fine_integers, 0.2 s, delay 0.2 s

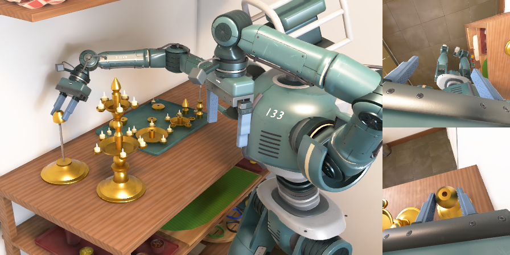R 511 -573 224, 62 33 -71, 46 -89 -1, 43. L 317 156 468, 0 0 -100, 0 -100 0, 110. Base. Camera 796 927 921, -41 -79 -45, -89 45 2
51113,-57342,22390,-26598,-6479,-10972,4293,31694,15600,46809,31414,21,5,11000,0,0,0

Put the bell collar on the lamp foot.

51178,-57508,21241,-26666,-6438,-11119,3210,31620,15635,46829,31410,22,9,11000,-2,1,0
